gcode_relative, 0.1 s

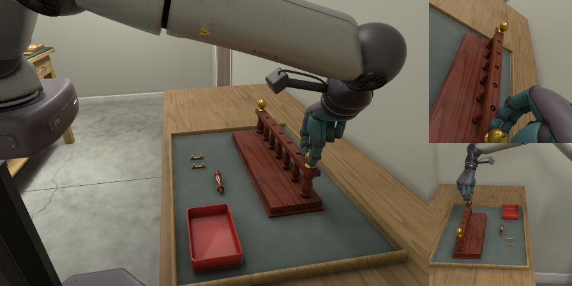R 643 -155 989, 0 0 -100, 29 96 0, 17, tips 15 31 123, 24 62 124, 6 64 124, -10 40 60, -21 40 54. Base. Camera 393 -567 1265, 13 87 -48, 99 -16 -2

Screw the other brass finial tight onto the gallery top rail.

G91 G1 X-0.2 Y0.3 Z-0.7 A-0.1 B0.1 C-11.6 S2.3
M100 (index) 0.4 0.9 0.0
M100 (ring) 0.1 0.9 -1.5
